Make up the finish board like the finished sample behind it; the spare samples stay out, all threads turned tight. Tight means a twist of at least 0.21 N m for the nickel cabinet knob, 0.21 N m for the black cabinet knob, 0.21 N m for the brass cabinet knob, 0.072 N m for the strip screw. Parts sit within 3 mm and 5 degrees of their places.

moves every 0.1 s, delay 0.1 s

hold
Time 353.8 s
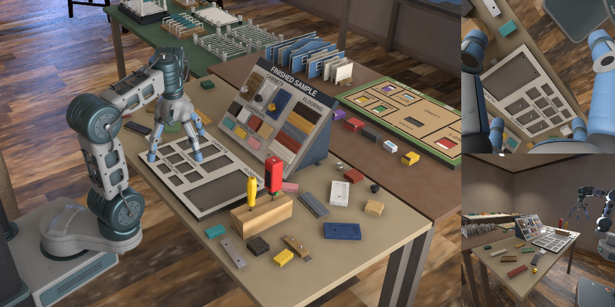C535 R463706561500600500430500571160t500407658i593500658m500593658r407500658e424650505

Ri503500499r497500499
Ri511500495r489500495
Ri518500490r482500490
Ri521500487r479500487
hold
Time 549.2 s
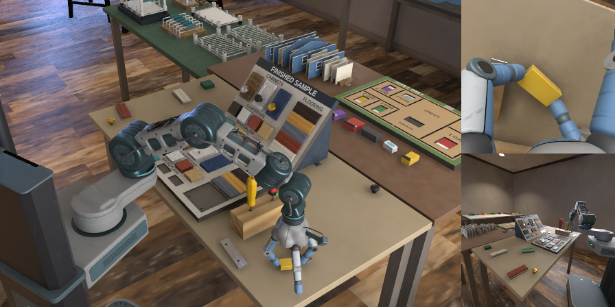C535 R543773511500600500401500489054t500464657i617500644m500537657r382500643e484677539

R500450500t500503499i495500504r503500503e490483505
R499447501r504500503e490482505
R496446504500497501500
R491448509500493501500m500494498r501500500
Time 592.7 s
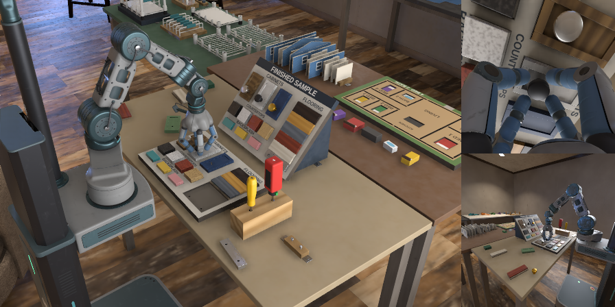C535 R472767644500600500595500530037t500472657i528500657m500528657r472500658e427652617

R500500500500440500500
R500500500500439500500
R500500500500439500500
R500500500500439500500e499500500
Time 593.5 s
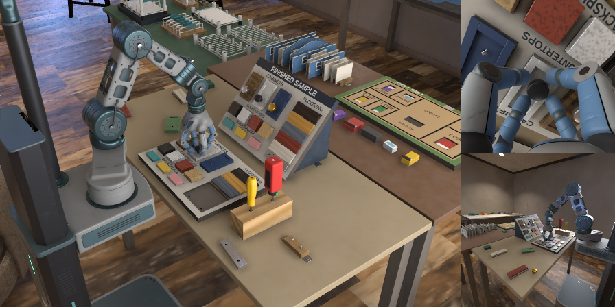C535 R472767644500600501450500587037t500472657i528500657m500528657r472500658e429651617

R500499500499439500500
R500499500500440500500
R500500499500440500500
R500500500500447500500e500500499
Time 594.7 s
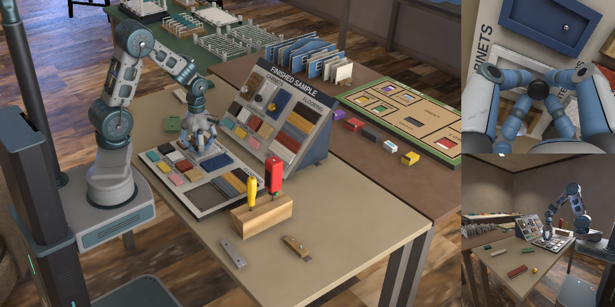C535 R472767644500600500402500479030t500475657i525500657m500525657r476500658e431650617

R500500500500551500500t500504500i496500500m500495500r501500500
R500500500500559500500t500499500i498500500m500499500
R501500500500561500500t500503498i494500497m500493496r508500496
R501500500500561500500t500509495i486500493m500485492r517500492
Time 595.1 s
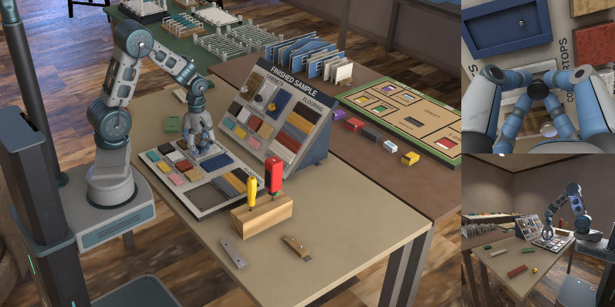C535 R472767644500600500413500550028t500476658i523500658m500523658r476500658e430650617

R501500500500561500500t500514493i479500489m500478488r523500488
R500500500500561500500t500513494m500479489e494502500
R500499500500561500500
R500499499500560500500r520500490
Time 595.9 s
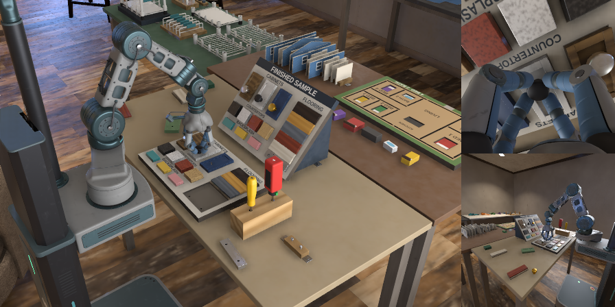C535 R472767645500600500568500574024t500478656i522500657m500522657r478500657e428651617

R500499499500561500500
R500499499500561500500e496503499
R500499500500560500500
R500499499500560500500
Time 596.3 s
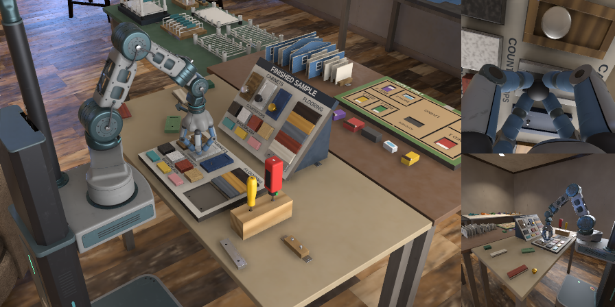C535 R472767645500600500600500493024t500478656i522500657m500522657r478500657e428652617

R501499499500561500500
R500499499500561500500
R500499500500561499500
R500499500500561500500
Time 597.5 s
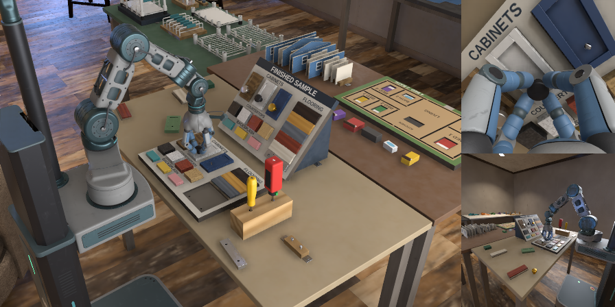C535 R472768645500600500422500438024t500478656i522500657m500522657r478500657e427653617

hold
hold
Re497502499
R500498500
hold
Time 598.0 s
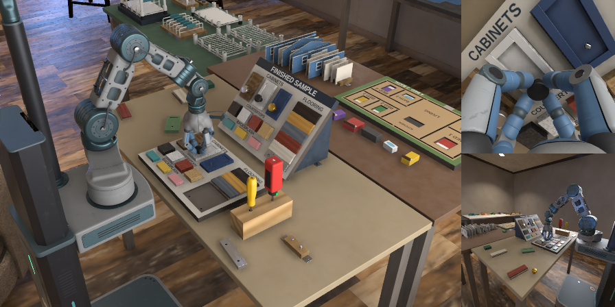C535 R472768645500600500422500438024t500478656i522500657m500522657r478500657e426653617

hold
R500498500500499500500t500507497i487500494m500487494r514500494
R500498500500493500500t500502500i497500499m500497499r503500499
R500498500500473500500t500498500i502500500m500502500r498500500
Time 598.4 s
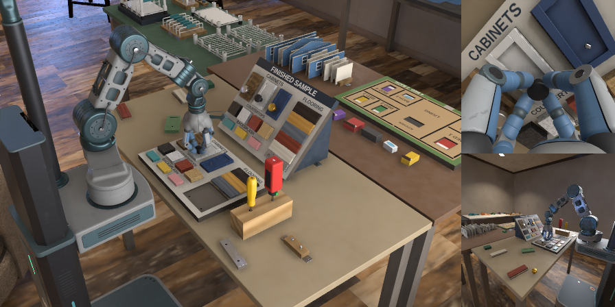C535 R472767645500600500422500437024t500478656i522500657m500522657r478500657e426654617

R500498500500452500500t500497500i503500500m500503500r497500500e497500499
R500499500500441500500
R500500500500439500500t500499500
R500501500500439500500t500499500i502500500m500502500r498500500
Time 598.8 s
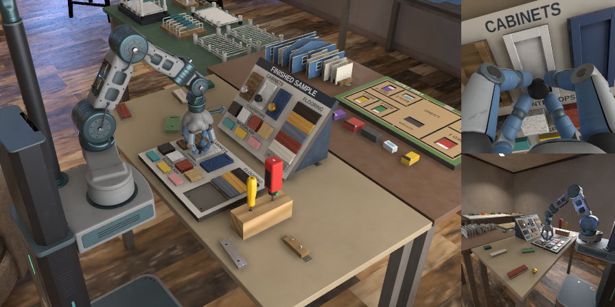C535 R472767645500600500471500404030t500475656i524500657m500525657r475500657e426654617

R500501499500439500500t500499501i502500500r498500500
R500500500500439500500t500498501m500502500
R500500500500440500500e499501500
R500500500500440500500i501500500
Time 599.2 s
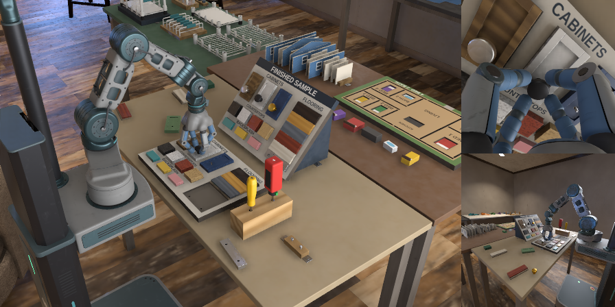C535 R472767645500600500557500418033t500474657i526500657m500526657r473500658e426653617

R499500499500439500500t500499500
R501500500500439500500
R501500500500440500500
R500499500500440500500
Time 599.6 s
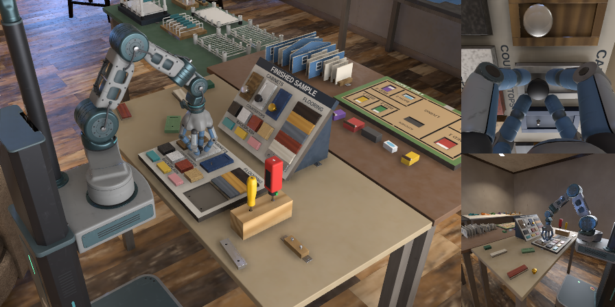C535 R472767645500600500600500493035t500473657i527500657m500527657r473500658e426653617

R499500500500439500500e500501500
R500500500499439500500
R500500500499439500500
R500500500500440500500
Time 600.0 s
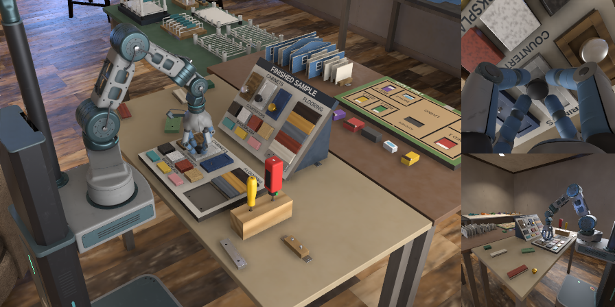C535 R472767645500600500568500573035t500473657i527500657m500527657r473500658e427652617

R500500500500440500500
R500499500500439500500
R500500500500439500500e500501500
R501500500500439500500
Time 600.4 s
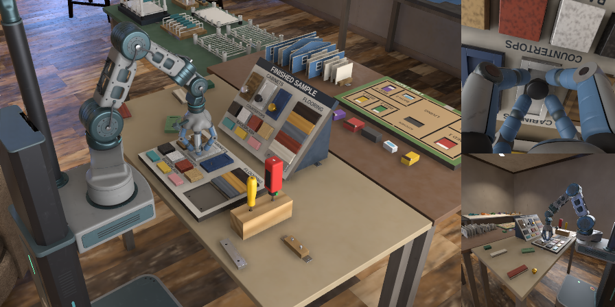C535 R471767645500600500485500599035t500473657i527500657m500527657r473500658e428651617

R499500500500439500500
R500500500499440500500
R501500500500440500500
R500500500500439500500
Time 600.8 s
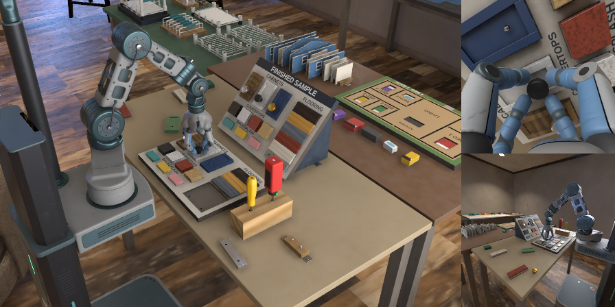C535 R472767645500600500414500551035t500473657i527500657m500527657r473500658e428651617

R500500499500443500500e499500500
R500500499500464500500
hold
hold
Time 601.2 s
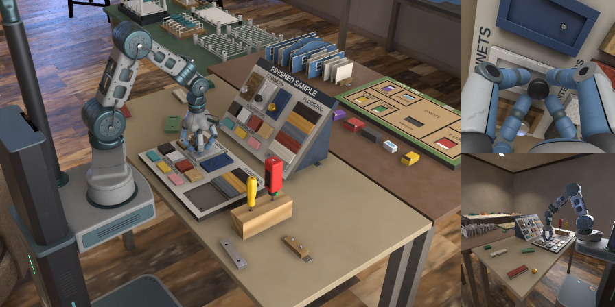C535 R472767644500600500402500478035t500473657i527500657m500527657r473500658e429651617

hold
hold
hold
hold
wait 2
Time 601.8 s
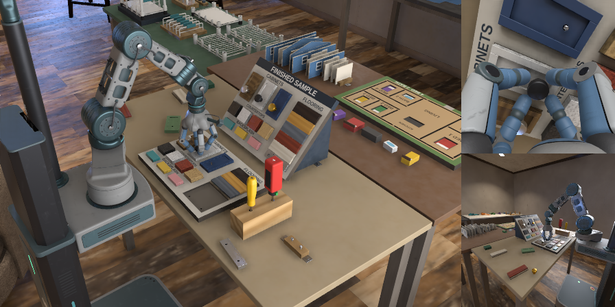C535 R472767644500600500403500477035t500473657i527500657m500527657r473500658e429651617

R500501500500501500500t500505500i496500500m500495500r505500500
R500501500500507500500
R500501500500527500500t500505500i496500500r505500500
R500500500500548500500i496500500m500495500r505500500
R500500500500558500500t500501499i499500499m500498499r502500499
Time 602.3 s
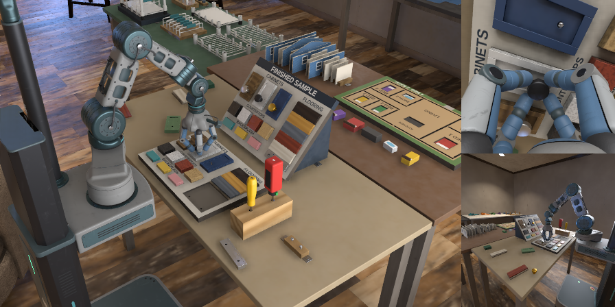C535 R472767645500600500400500494028t500477658i524500657m500524658r477500658e429651617

R500500500500561500500t500506497i492500496m500491496r510500495
R500500500500561500500t500512494i484500492m500483491r517500491
R500500500500561500500t500514493i480500490m500479489r521500489
R500500500500561500500e497503500
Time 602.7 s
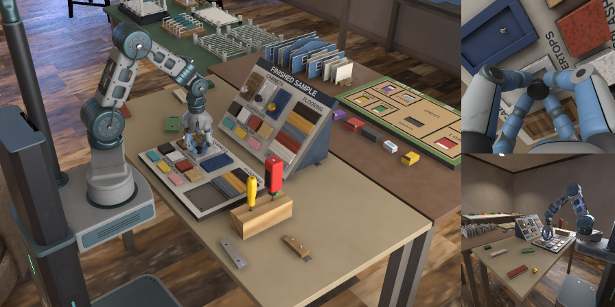C535 R472768645500600500431500573025t500478657i523500657m500522657r478500657e428651617

R500499500500561500500
R500499500500561500500
R500499500500560500500
R500499500500560500500
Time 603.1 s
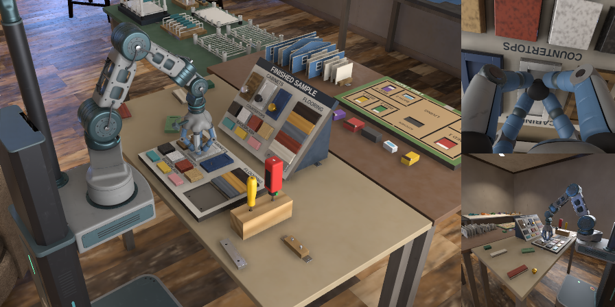C535 R472768645500600500514500599024t500478656i522500656m500522657r479500657e428652617

R500499500500561500500
R500499500500561500500e496502499
R500499500500561500500
R500499500500561500500
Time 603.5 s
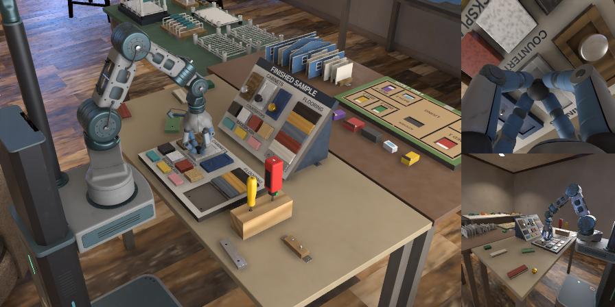C535 R472768644500600500586500551024t500478656i522500656m500521657r479500657e427653617

R500499500501561500500
R500499500501560500500
R500499500500560500500
R500499500500561500500
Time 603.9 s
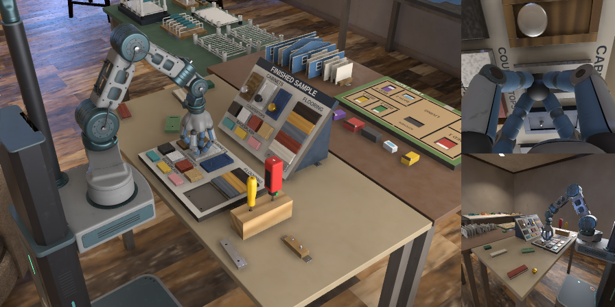C535 R472768644500600500594500465024t500478656i522500656m500522657r479500657e427653617

R500499500500561500500e497502499
R500499500500561500500
R500499500500561500500
R500499500500561500500
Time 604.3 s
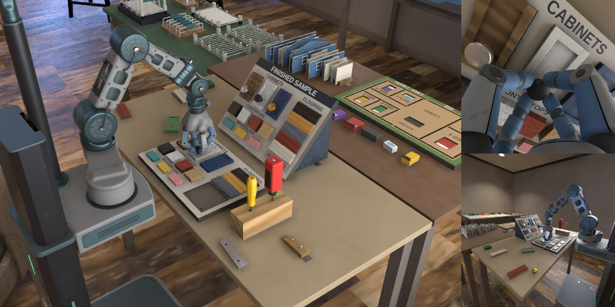C535 R471768644500600500531500405024t500478656i522500656m500522657r479500657e426654617

R500499500500561500500
R500499500500560499500
R500499500500556499500e495504499
R500499500500536500500
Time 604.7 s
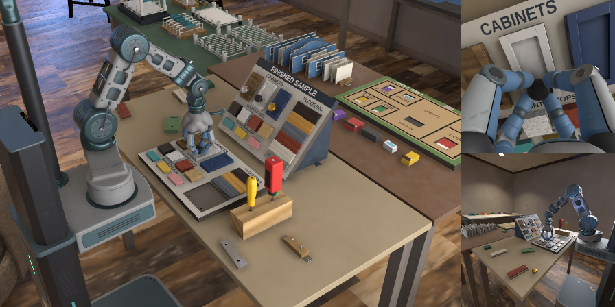C535 R471768645500600500445500416024t500478656i522500656m500522657r479500657e426654617

R500499500500514500500
Rt500510496i484499493m500483492r517499492
Rt500508496i487499494m500486493r514499493
hold
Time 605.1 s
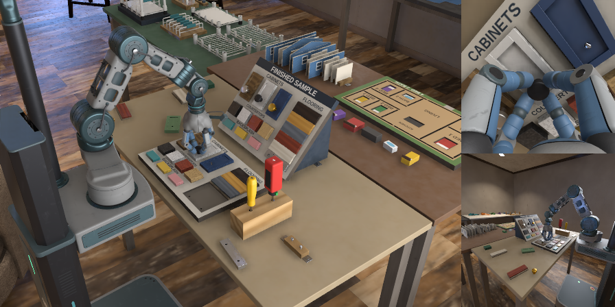C535 R471768645500600500421500438024t500478657i522500657m500522657r479500657e425655617

hold
R501499500500498500500t500504498i493500497m500493497r507500497
R501499500500493500500t500500501i499500500m500499500r501500500
R500499500500473500500t500498500i502500500m500502500r498500500
R500499500500452500500t500497500i503500500m500503500r497500500
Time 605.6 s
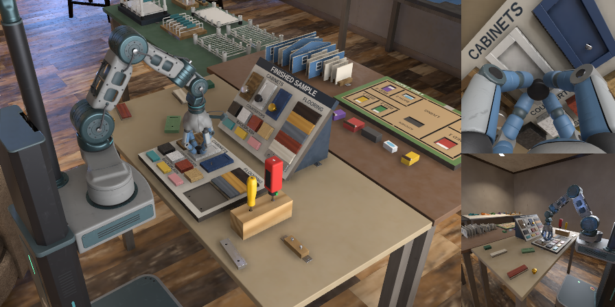C535 R472768645500600500424500435026t500477657i523500657m500523657r478500657e425655617

R500500500500441500500
R500501499500439500500t500499500
R500500499500439500500r498500500
R501500500500440500500t500499500m500501500
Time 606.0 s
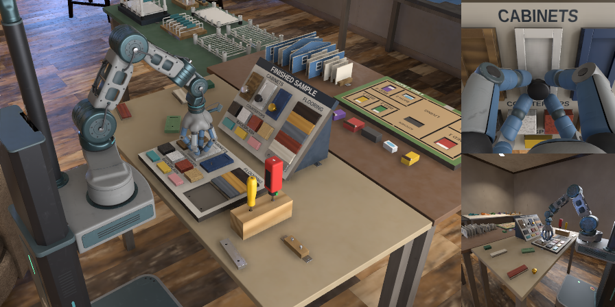C535 R471768645500600500493500400031t500475657i525500657m500525657r475500657e426654617

R500500500500440501500i501500500e501501500
R499500500500439501500m500501500r499500500
R500500500500439500500t500499501i501500501m500501500
R501500500500439500500
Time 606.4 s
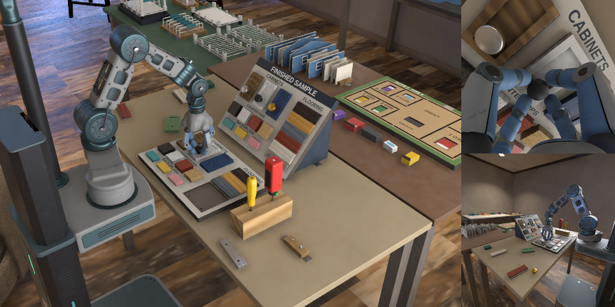C535 R471767645500600500573500432033t500474657i526500657m500526657r474500657e426653617

R500500499500440500500
R500500500500439500500e499500500
R500500500500439500500
R500500500500440500500
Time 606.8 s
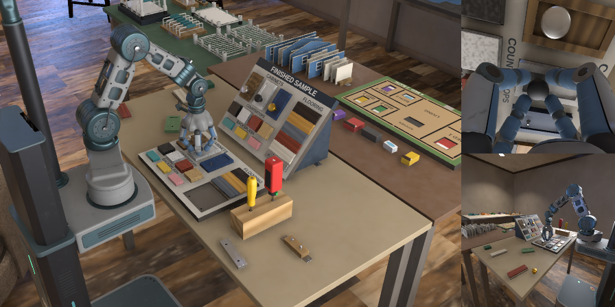C535 R472767645500600500599500515035t500473658i527500658m500527657r473500657e427653617

R500500500500440500500
R500500500500439500500
R500500500500439500500
R500499500500439500500e499501500
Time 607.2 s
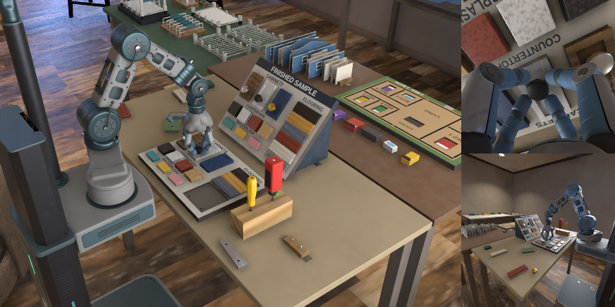C535 R471768645500600500550500586035t500473658i527500658m500527657r473500657e427652617

R500500500500440500500
R499500500500440499500
R501500500500439499500
R501499500499439500500
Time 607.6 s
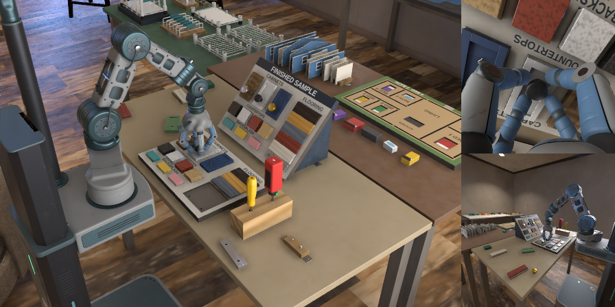C535 R471768645500600501464499593035t500473658i527500658m500527657r473500657e428652617

R499500500499439500500
R500500500500440500500
R500500499500440500500e499499499
R500500499500443500500
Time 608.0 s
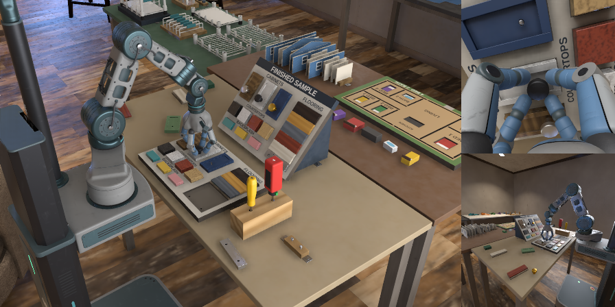C535 R472768645500600500405500530035t500473658i527500658m500527657r473500657e429651618

R500500500500464500500
R501500500500487500500
hold
hold
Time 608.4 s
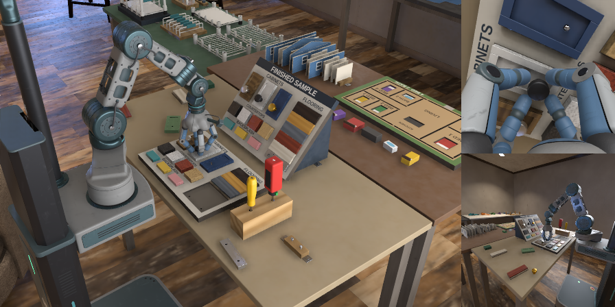C535 R472768645500600500403500476035t500473658i527500658m500527657r473500657e429651617

R500500500500502500500t500506500i494500500m500496500r505500500
R500500500500507500500
R500500500500527500500t500506500i494500500m500496500r505500500
R500500500500548500500t500501499i499500499m500495500r502500500
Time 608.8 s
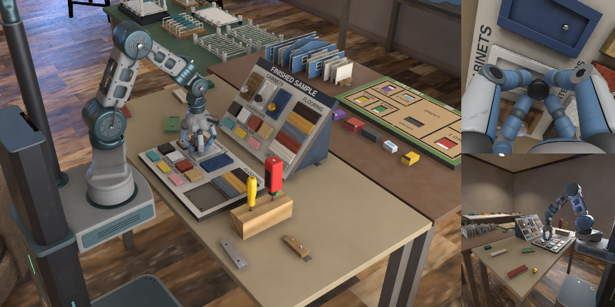C535 R472768645500600500402500481029t500477658i524500658m500524657r476500658e429651617

R499500500500559500500t500504498i494500497m500495498r505500498
R499500500500561500500t500509495i485500493m500488494r513500494
R500500500500561500500t500515493i478500489m500481490r520500489e497503500
R500500500500561500500t500515493i478500489m500480490r521500489
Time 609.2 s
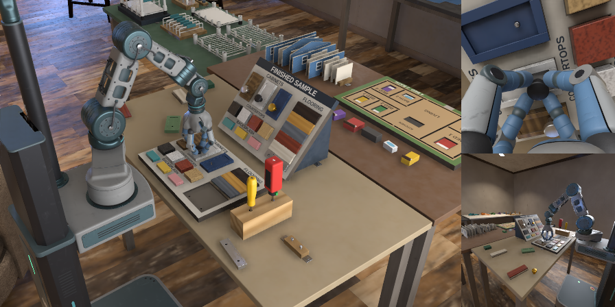C535 R472768644500600500417500556026t500478658i522500658m500522657r477500658e428651617

R500499500500561500500m500481490
R500499500500560500500
R500499500500560500500
R500499500500561500500
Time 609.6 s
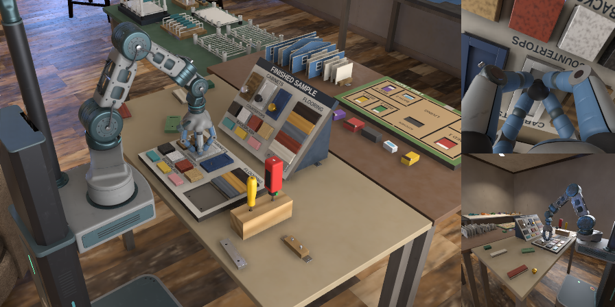C535 R472768644500600500491500600024t500479657i521500657m500522657r478500657e428652617

R500499500500561500500e496503499
R500499500500561500500
R500499500500561499500
R500499500500561500500
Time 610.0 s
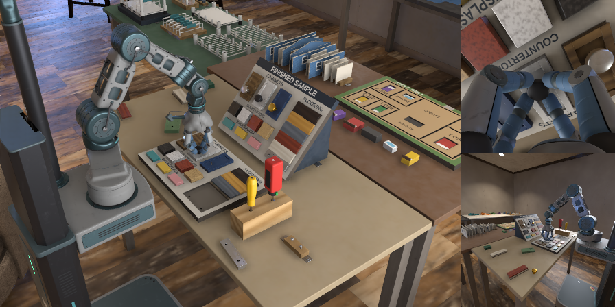C535 R471768645500600500572500569024t500479657i521500657m500522657r478500657e427653617

R500499500500561500500
R500499500500561500500
R500499500500560500500
R500499500500560499500
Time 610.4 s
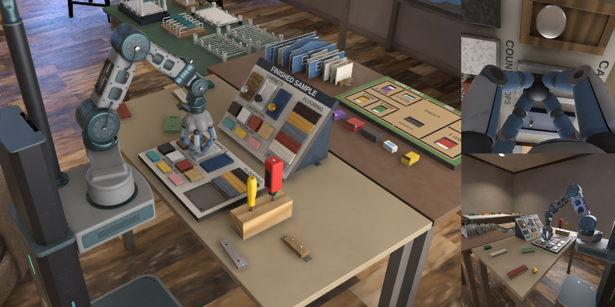C535 R472768645500600500599500486024t500479657i521500657m500522657r478500657e427653617

R500499500500561499500e495502499
R500499500500561500500
R500499500501561500500
R500499500500561500500
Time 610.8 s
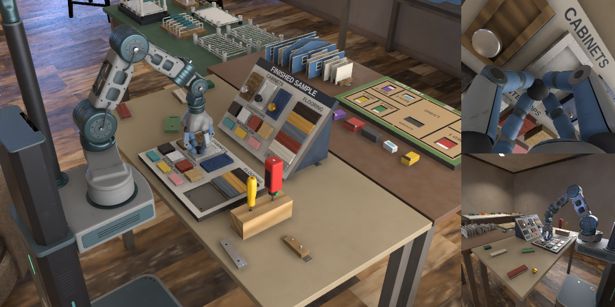C535 R472768645500600500551500414024t500479657i521500657m500522657r478500657e426654617

R500499500500561500500
R500499500500560500500
R500499500500560500500
R500499500500557500500e495502498
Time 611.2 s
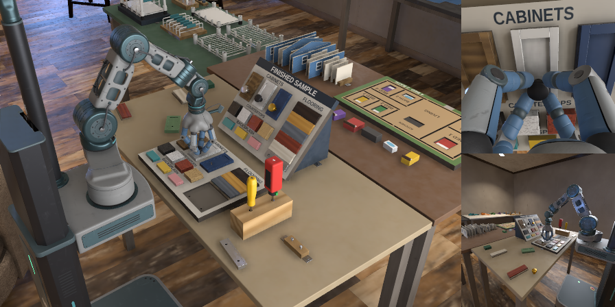C535 R472768645500600500465500406024t500479657i521500657m500522657r478500657e426654617

R500499500500536500500
R500499500500514500500
hold
hold
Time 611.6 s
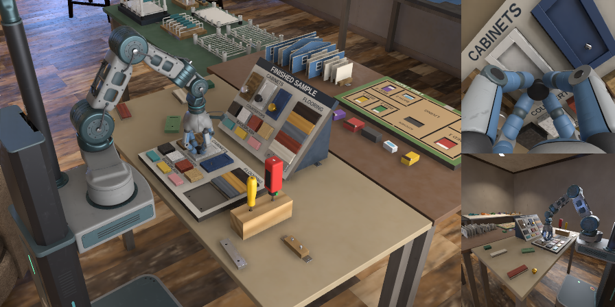C535 R472768645500600500421500438024t500479657i521500657m500522657r478500657e426655617

R500499500500497500500t500510495i484499492m500485492r516499492
R500499500500492500500t500504499i494500498m500495498r505500498
R500499500500474500500t500499500i501500500m500501500r499500500
R500499500500455500500t500497500i503500500m500503500r497500500
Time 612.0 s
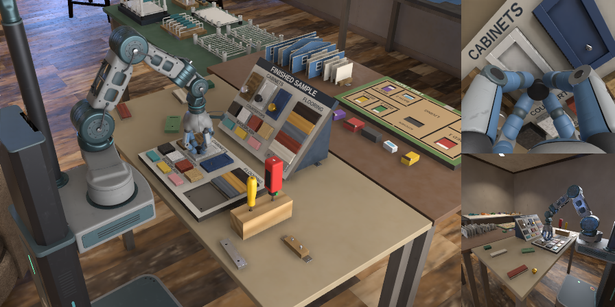C535 R472768645500600500425500434025t500478657i522500657m500522657r478500657e426655617

R500499500500445500500t500497500i503500500m500503500r497500500
R500500500500442500500t500497500
R499500499500442500500i502500500
R500500499500442500500i502500500r499500500
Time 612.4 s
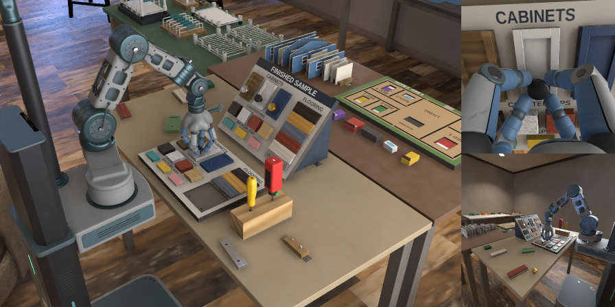C535 R472767645500600500489500401031t500475657i525500658m500525657r475500657e426654617

R500500500500442500500t500499500m500501500r499500500e500501500
R500500500500443500500
R500500500500443500500r499500500
R500500500500442500500
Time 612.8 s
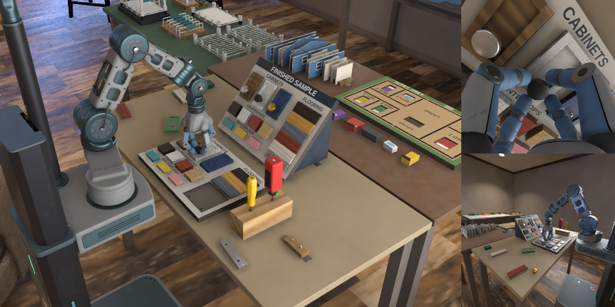C535 R471767645500600500567500426034t500474657i527500658m500526657r474500657e426653617

R500500500500442501500
R500500500500443500500e500501500
R501500499500443500500
R500500499499442500500
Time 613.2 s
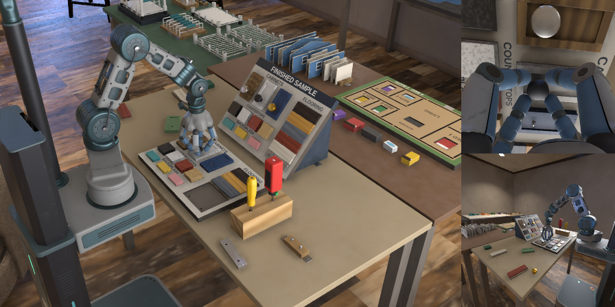C535 R472768645500600501600500502034t500473657i527500658m500527657r473500657e427653617

R500500500499442500500
R500500501500443500500
R500500500500443500500
R500500500500442500500e499501500
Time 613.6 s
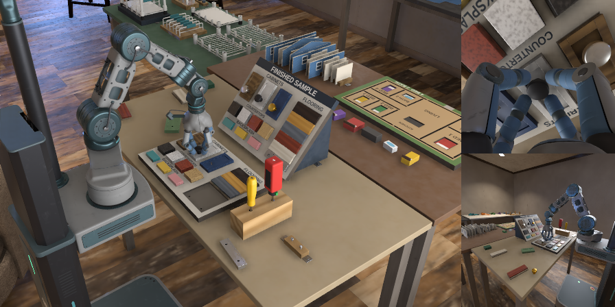C535 R471768645500600500565500576034t500473657i527500658m500527657r473500657e427652617

R500500500500442500500
R500499500500443500500
R501500500500443500500
R501500500500442500500
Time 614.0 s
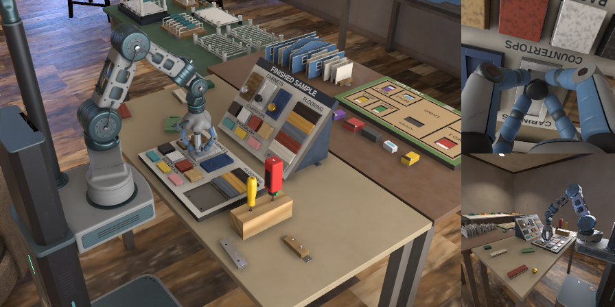C535 R471767645500600500485500599034t500473657i527500658m500527657r473500657e427652617

R499500500500442500500
R500500500500447500500
R500500500500466500500
hold
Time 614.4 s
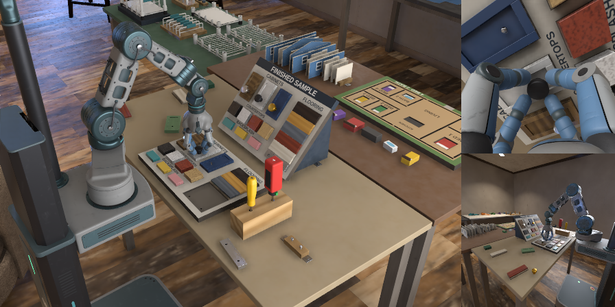C535 R472768645500600500417500556034t500473657i527500658m500527657r473500657e429651617

hold
hold
R500500499500502500500t500505500i494500500m500496500r505500500
R500501499500507500500
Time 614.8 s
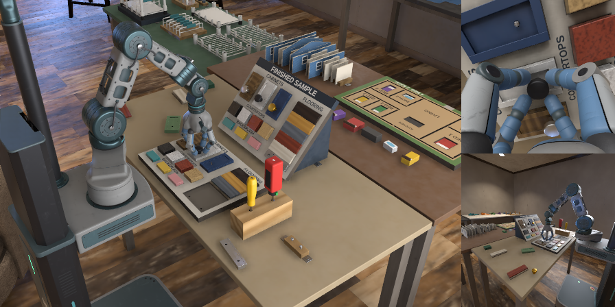C535 R472768645500600500411500546034t500473657i527500658m500527657r473500657e429651617

R500501500500526500500t500505500i494500500m500496500r505500500e496503500
R500500500500546500500t500500499i499500499m500496500r502500500
R500500500500555500500t500504499i493500497m500495498r506500498
R500500500500557500500t500510495i483500491m500486493r515500492
